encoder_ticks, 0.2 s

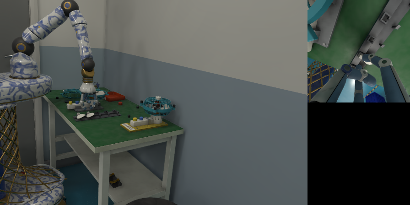R joints 39 41 -20 125 41 20 16, 260 -305 64, 0 0 -100, -35 -94 0, 29, tips 0 28 103, 17 9 147, -17 10 147. Torso joints 570. Base. Camera -667 -1376 509, 81 53 -27, 57 -82 9
2495,2519,1821,3469,2517,2279,2234,29,0,28,103,17,9,147,-17,10,147,570,0,0,2048

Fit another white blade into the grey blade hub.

2516,2546,1846,3457,2532,2258,2220,28,0,29,102,17,9,147,-17,10,147,570,0,0,2048
